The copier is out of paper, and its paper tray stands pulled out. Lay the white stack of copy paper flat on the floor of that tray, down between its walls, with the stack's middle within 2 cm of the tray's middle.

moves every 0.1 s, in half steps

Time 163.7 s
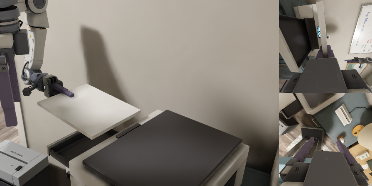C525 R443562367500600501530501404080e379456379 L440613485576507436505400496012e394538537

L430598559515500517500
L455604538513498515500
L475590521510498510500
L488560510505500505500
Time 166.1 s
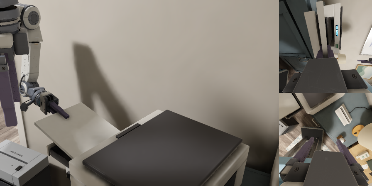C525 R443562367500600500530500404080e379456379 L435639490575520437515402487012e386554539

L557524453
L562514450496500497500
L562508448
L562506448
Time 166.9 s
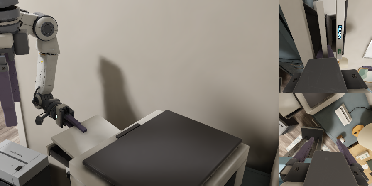C525 R443562367500600500530500404080e379456379 L454643474576520437515402487012e407559522

L517506485
L509504494
hold
hold
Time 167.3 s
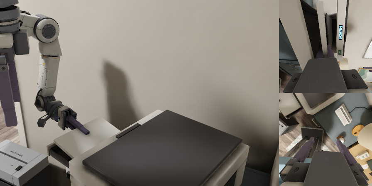C525 R443562367500600500530500404080e379456379 L455644473575519437515402488012e409560519

hold
L498502502510500512511
L500504500521500525519
L500508500530500535500
L498510500531500537508
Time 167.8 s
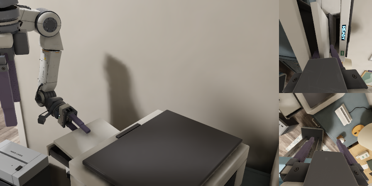C525 R443562367500600500530500404080e379456379 L456644472573532439524405479031e412552518

L495510503533500540500
L493508505533500540508
L490504508535500540500
L485498511533500538500
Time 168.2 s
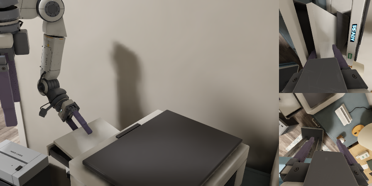C525 R443562367500600500530500404080e379456379 L455646473563557447543418463048e418538512

L478490518523500527500
L471484523513500517500
L470484526
L472484525
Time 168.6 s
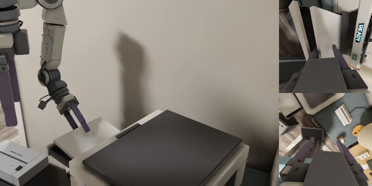C525 R443562367500600500530500404080e379456379 L452644475556569454553428456048e418528511

L475484521
L476480519
L473472523
L470460526498502498513
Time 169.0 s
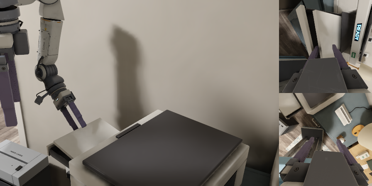C525 R443562367500600500530500404080e379456379 L448641478555569454553428455048e415524514

L465440530492500490500
L462422533484500480515
L460416533476500470500
L460418533470500465506
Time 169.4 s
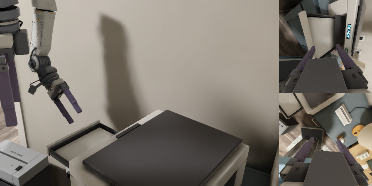C525 R443562367500600501530501404080e379456379 L443630483561561450547421460074e406519523

L465432530470502465500
L470446524476502470500
L480466516484500480500
L490484510490500490500
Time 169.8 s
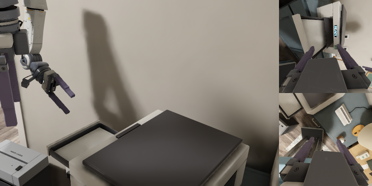C525 R443562367500600501530501404080e379456379 L439620487569543442533410472080e396521533

hold
L497500504
hold
hold
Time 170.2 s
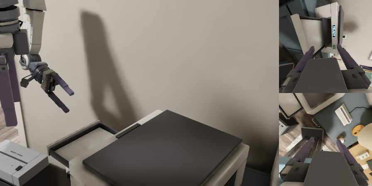C525 R443562367500600501530500404080e379456379 L438619487570541441531409474080e395522534

hold
hold
hold
hold
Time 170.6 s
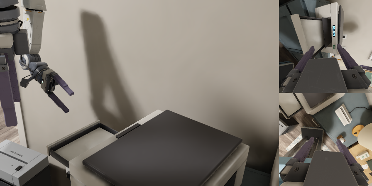C525 R443562367500600500530500404080e379456379 L438619487570541441531409474080e395522534

hold
hold
hold
hold
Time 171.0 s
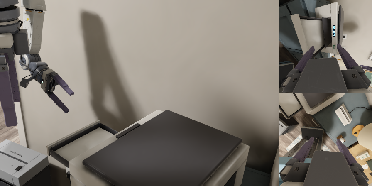C525 R443562367500600500530500404080e379456379 L438619487570541441531409474080e395522534

done
